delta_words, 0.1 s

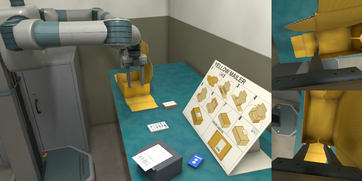R -24 529 1172, 0 100 1, 97 0 24, 64. L -110 498 1396, 0 100 0, 24 0 -97, 0. Base. Camera 612, -2 44 90, 100 5 0

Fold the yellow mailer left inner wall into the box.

R right 1 down 10 near 2 tipaway 0 open 1 L right 2 down 2 away 72 tipaway 0 open 1 B500500500
